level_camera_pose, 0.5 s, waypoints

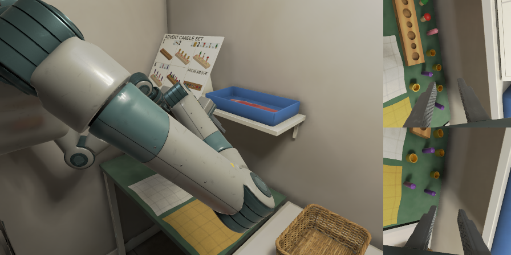R 94 383 781, 51 71 48, 52 -70 48, 41. L -44 384 926, 51 72 47, 53 -70 49, 42. Base. Camera 705, 0 41 91, 100 0 0
R523596445551571548552430548041 L489596482551572547553430549042 B500500500

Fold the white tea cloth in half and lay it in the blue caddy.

R493635454514598514572480566041 L459635489514598514572480566042
